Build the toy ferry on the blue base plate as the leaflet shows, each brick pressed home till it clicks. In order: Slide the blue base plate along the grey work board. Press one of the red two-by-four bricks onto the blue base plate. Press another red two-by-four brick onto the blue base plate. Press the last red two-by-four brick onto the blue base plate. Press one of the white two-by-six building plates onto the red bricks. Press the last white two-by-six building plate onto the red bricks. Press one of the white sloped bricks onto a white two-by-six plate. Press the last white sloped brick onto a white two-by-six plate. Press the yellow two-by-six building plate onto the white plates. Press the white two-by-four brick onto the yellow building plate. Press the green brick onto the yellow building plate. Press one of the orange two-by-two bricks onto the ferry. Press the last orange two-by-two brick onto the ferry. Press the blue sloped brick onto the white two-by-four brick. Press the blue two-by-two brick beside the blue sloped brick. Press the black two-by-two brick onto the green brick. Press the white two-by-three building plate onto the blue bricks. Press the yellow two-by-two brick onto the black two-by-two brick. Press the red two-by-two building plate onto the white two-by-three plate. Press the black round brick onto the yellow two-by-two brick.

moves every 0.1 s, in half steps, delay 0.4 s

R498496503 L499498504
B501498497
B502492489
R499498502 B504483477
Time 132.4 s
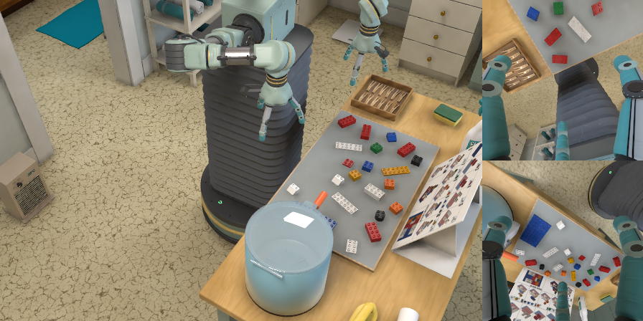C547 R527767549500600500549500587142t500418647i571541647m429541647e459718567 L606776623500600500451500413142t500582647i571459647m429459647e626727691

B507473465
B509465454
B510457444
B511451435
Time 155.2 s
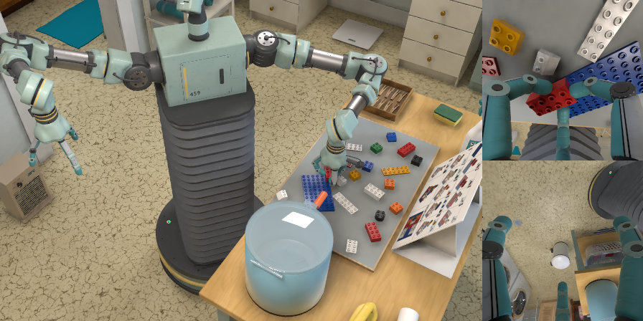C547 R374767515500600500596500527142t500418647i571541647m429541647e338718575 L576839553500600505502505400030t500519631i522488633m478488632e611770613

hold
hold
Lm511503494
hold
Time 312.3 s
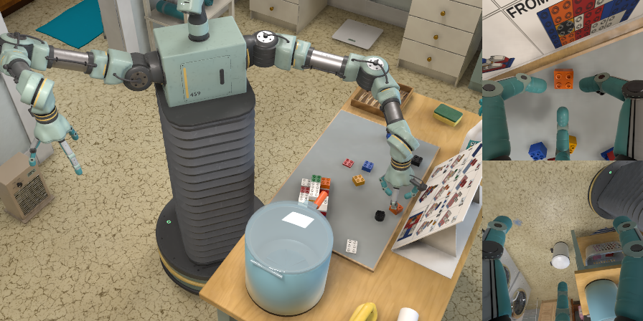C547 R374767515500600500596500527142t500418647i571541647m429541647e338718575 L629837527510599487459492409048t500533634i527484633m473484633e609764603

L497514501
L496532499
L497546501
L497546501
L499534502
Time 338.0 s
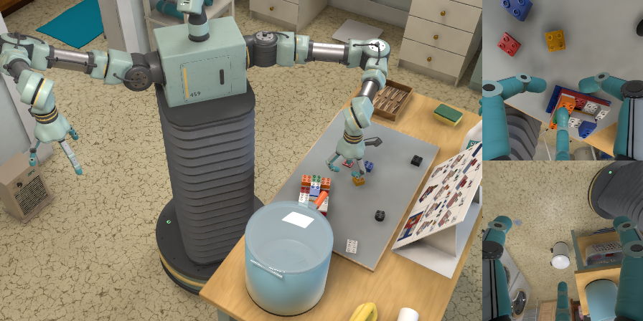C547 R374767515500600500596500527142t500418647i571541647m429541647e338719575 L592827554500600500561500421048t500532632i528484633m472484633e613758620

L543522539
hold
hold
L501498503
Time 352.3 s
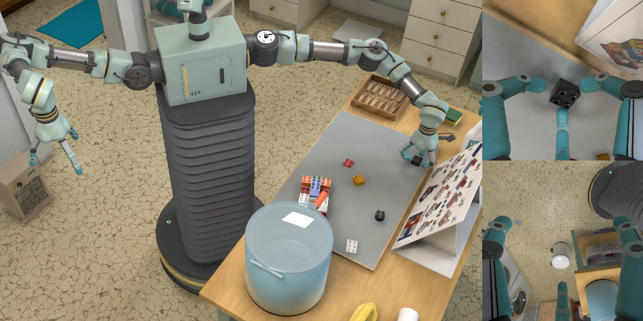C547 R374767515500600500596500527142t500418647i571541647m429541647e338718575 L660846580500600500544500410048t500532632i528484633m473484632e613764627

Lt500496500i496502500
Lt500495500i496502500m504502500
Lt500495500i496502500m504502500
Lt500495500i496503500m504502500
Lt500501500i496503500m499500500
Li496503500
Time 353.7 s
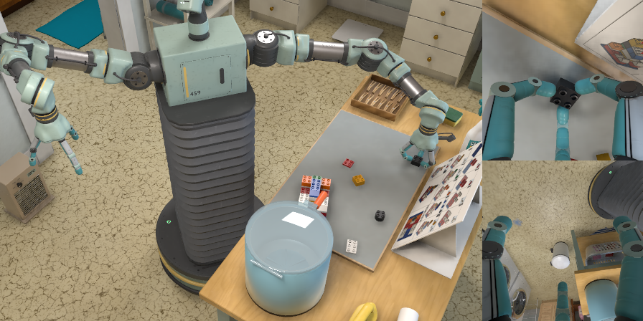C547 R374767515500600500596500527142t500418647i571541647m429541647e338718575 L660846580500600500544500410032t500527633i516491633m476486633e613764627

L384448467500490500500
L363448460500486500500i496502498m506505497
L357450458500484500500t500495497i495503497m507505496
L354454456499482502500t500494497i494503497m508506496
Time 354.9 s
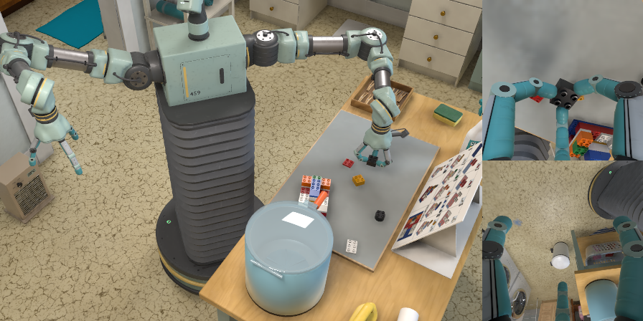C547 R374767515500600500596500527142t500418647i571541647m429541647e338718575 L611830565500600500560500420029t500525632i515491631m478486632e613759634

L371484462499488502500
L397496470500490500500e485502412
L424506480e486502432
L456508489
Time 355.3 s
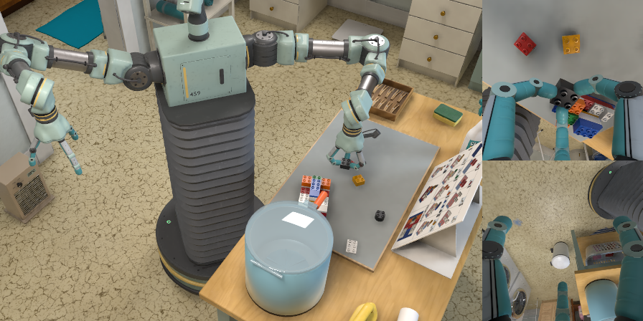C547 R374767515500600500596500527142t500418647i571541647m429541647e338719575 L583824556501600500570500428029t500525632i515492631m478486632e613757617

hold
Li495502498m508508495
L501498503499500502500
hold
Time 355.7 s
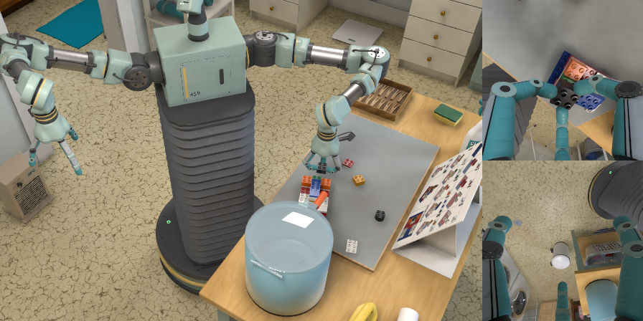C547 R373767515500600500596500527142t500418647i571541647m429541647e338719575 L566824551501600500573500432029t500525632i514492631m478486632e610758604

hold
L503508499492500502500
L503520499484500501500
L504528501484500501500
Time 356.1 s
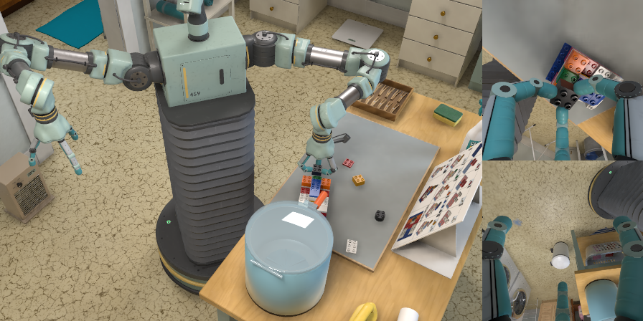C547 R374767515500600500596500527142t500418647i571541647m429541647e338719575 L565824550500600500573500432029t500525633i514491631m478486632e610758604

L503530502
L502524501
L500518500
L499510497
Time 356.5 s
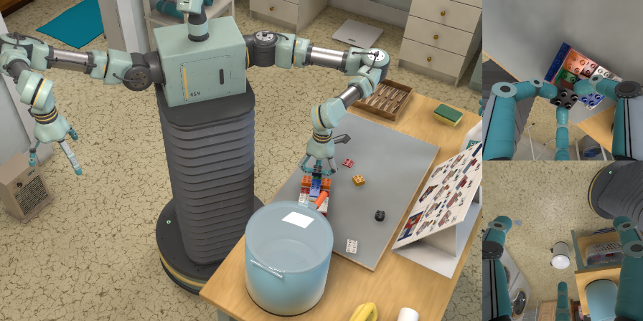C547 R373767515500600500596500527142t500418647i571541647m429541647e338719575 L565826550500600495573497432029t500525633i514491631m477487632e611760607

L499506497i496502499m508509494
L498502499
L497500501
hold
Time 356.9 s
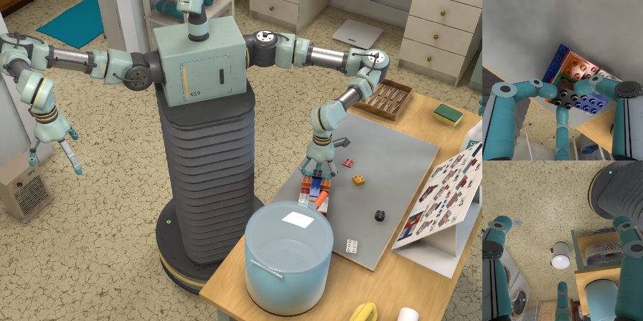C547 R374767515500600500596500527142t500418647i571541647m429541647e338719575 L565830550499600493573495432029t500525633i514491631m477487632e611762607

L500498500
L503498499
hold
L502498504
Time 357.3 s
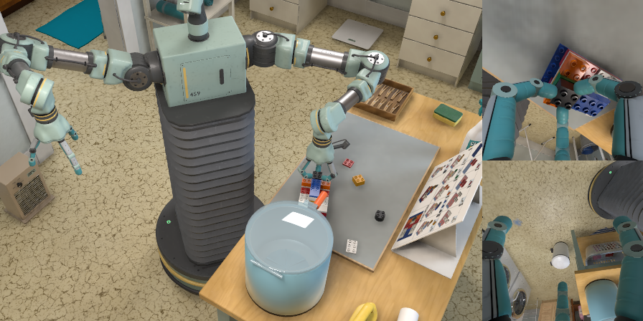C547 R374767515500600500596500527142t500418647i571541647m429541647e338719575 L565831549499600493573495432029t500525633i514491632m477487632e610762607

hold
L499500504
hold
L499504502
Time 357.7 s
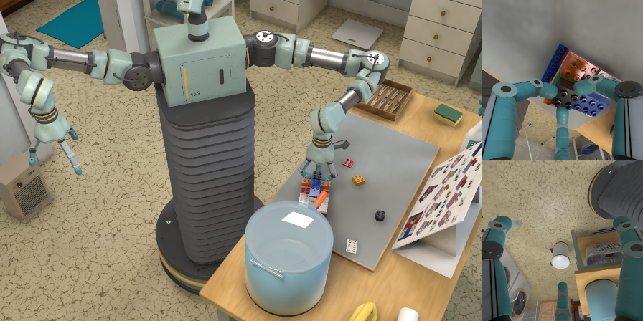C547 R373767515500600500596500527142t500418647i571541647m429541647e338719575 L565831549499600493573495432029t500525633i514491632m477487632e610762607

L501508503
hold
L501506503
L501506503501500498500i498501499
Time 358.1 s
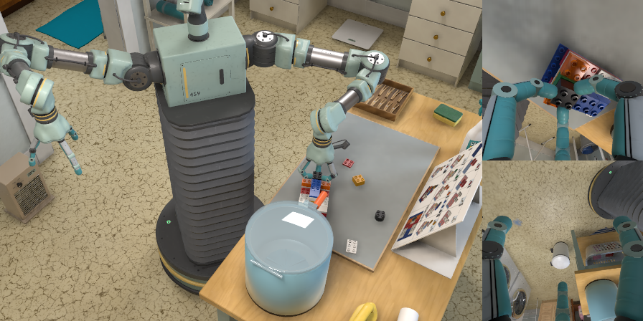C547 R373767515500600500596500527142t500418647i571541647m429541647e338719575 L565831549499600492573495432029t500525633i514492632m477487632e610762607

hold
hold
L501504503500500500500
L501506503t500488493i492504496m514512490
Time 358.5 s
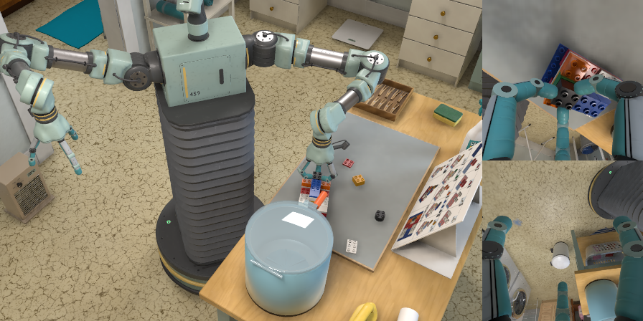C547 R373767515500600500596500527142t500418647i571541647m429541647e338719575 L565832549500600492573495432029t500525632i514492631m477487632e610762607

L501508503t500484490i486508491m519515485
L501512503t500483490m520515485
L501518503
L501518503t500483489
L500514500
hold
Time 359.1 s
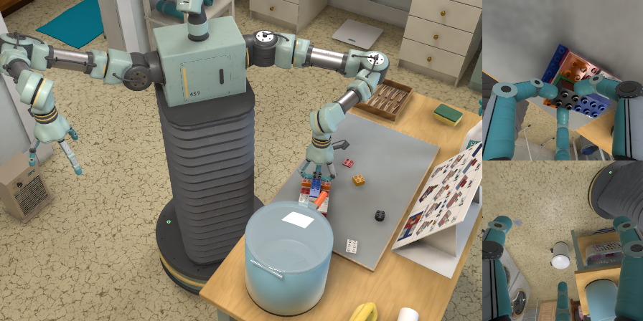C547 R373767515500600500596500527142t500418647i571541647m429541647e338719575 L565832549500600492573494432029t500525632i514492631m477487632e610763607

Lt500484491i485509487m520513486
hold
hold
L498500499t500488494i489507493m515511491
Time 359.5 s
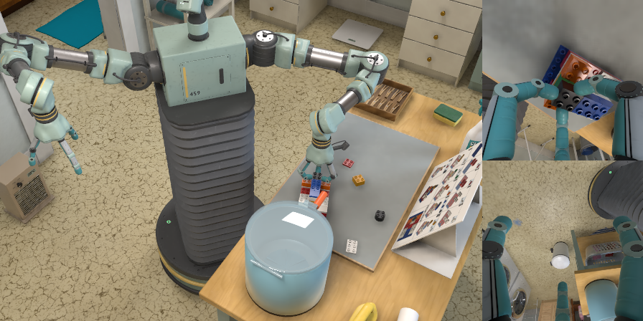C547 R373767515500600500596500527142t500418647i571541647m429541647e338719575 L565833549500600492573494432028t500525632i512493630m478486631e610763607

L498488499t500496499i496502499m505505498
L498460499t500501500i501500501m499500500
L503434499t500503500i503498501m497499500
L524436497t500504500i504497501m496499500
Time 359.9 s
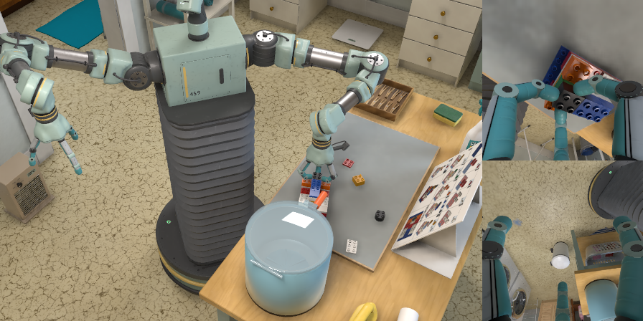C547 R374767515500600500596500527142t500418647i571541647m429541647e338719575 L565834550500600492574495433026t500524631i511493628m480485631e610763607

L550462491t500505500i507496501m494498502
L574492459503502499500t500505500i513493502m494498503
L588508424504502501500i512494502m497500500
L587516395504502501500i510495502
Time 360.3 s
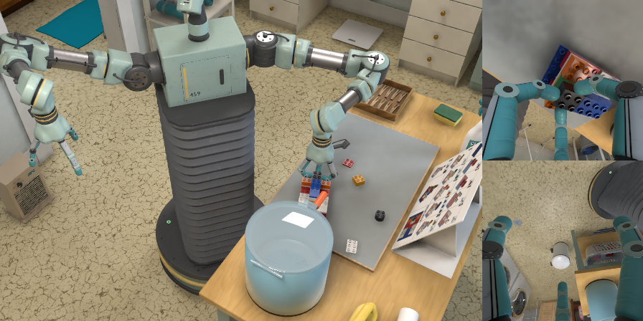C547 R374767514500600500596500527142t500418647i571541647m429541647e338719575 L565827549500600492573495432029t500526632i512492629m478484632e611760607

L578522379504502501500e473498411
L565524373504502498500m499500500e461504394
L556524369504504498500m499500500e450504381
L544526365504504498500
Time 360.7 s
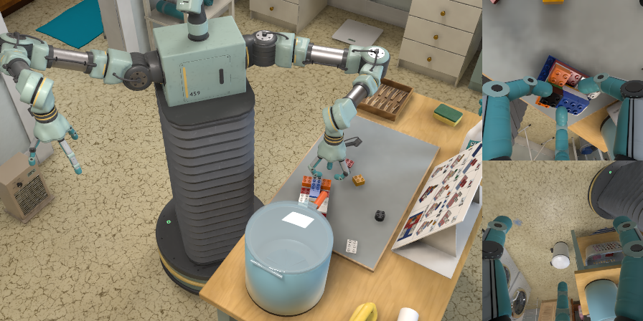C547 R373767515500600500596500527142t500418647i571541647m429541647e338719575 L577825541500600494573496431045t500532632i524486631m473483633e610759605

L534530366
L516528373501502498500
L502528383501502498500
L484522407
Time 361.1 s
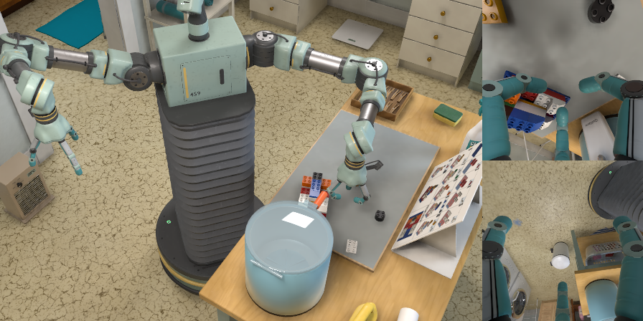C547 R374767515500600500596500527142t500418647i571541647m429541647e338719575 L589830519499600498572499430047t500532632i527484632m473484632e603760586

L472518435
L473510465
hold
hold
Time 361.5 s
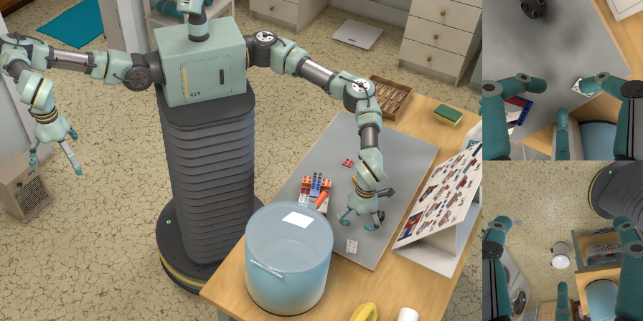C547 R374767515500600500596500527142t500418647i571541647m429541647e338719575 L592835497499600500571500429048t500532632i527484632m472484632e587764565

L501498503500500500500
hold
hold
hold
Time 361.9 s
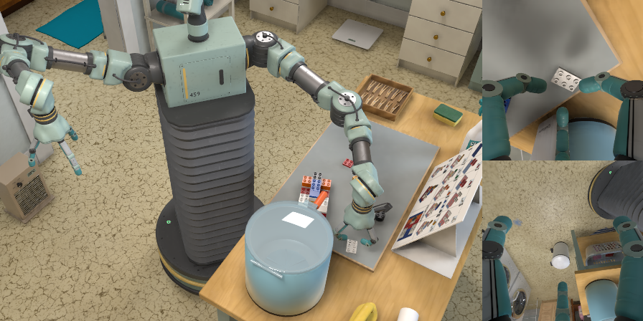C547 R373767515500600500596500527142t500418647i571541647m429541647e338719576 L588837491500600500570500429048t500532632i527484632m472484632e582765561

L501526506
L503552507500498500500
L503564509
L501552506
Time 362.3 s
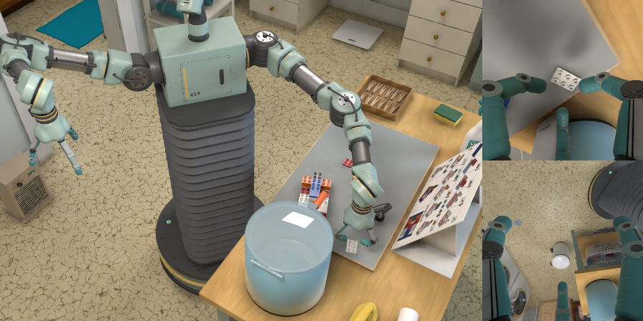C547 R373767515500600500596500527142t500418647i571541647m429541647e338719575 L588837490500600500570500429048t500532632i527484632m472484632e581765560

L499534504
L499520504
hold
hold
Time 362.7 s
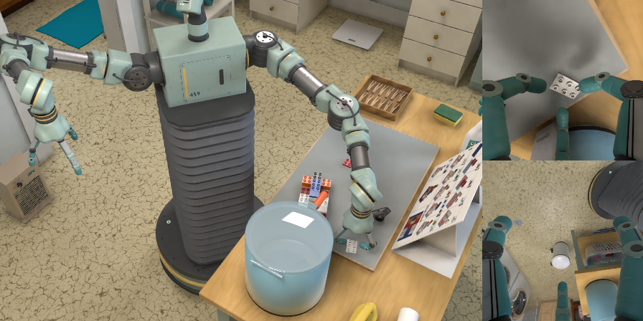C547 R373767515500600500596500527142t500418647i571541647m429541647e338719576 L588844491500600500571500429048t500532632i527484632m472484632e580769560

L501498503
hold
hold
hold
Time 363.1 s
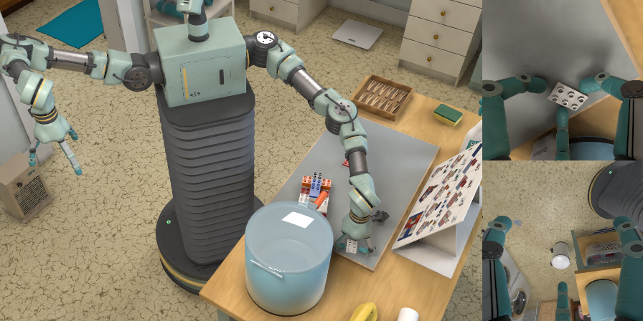C547 R373767515500600500596500527142t500418647i571541647m429541647e338719576 L588849491500600500571500430048t500532632i527484632m472484632e579772559

hold
hold
L502496508
hold
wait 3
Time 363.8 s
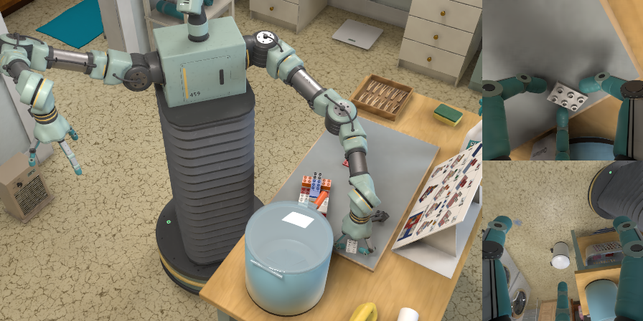C547 R373767515500600500596500527142t500418647i571541647m429541647e338719576 L588849491500600500571500430048t500532632i527484632m472484632e579772559

Lt500495500i496502500m504503500
hold
hold
Lt500495500i496502500m504502500
Lt500495500i496502500m504502500
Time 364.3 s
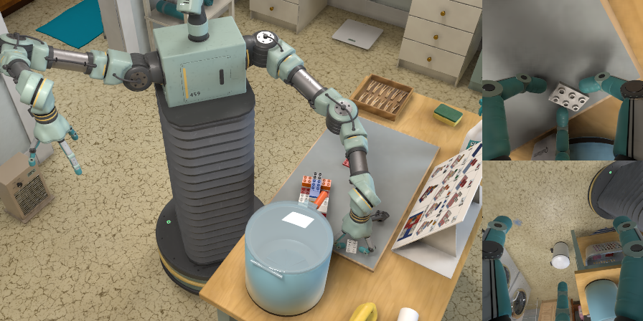C547 R373767515500600500596500527142t500418647i571541647m429541647e338719575 L588849491500600500571500430048t500532632i527484632m472484632e579772560

Li496502500m504502500
Lt500501500i496502500m499500500
Li496502501
Li496502501
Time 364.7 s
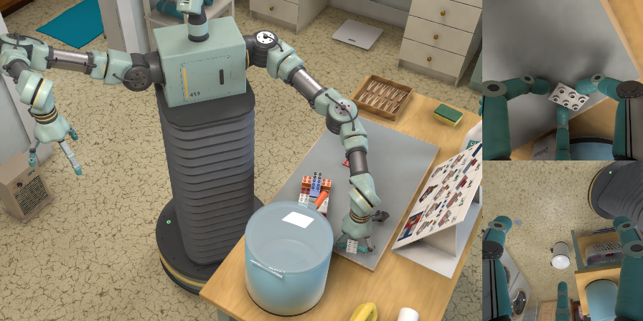C547 R373767515500600500596500527142t500418647i571541647m429541647e338719575 L588849491500600500571500430036t500526632i523487632m477487632e579772560

Li496503500
Li495503500
Lt500498499i498502498m503501498
Lt500495498i496502497m506503497
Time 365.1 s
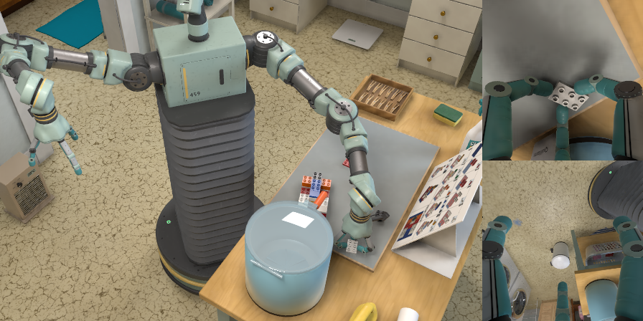C547 R373767515500600500596500527142t500418647i571541647m429541647e338719575 L588849491500600500571500430033t500526632i518489633m477487633e579772560

hold
Li497502498m505504498
Lt500495498i497502498m506505497
Li496502498m506506497
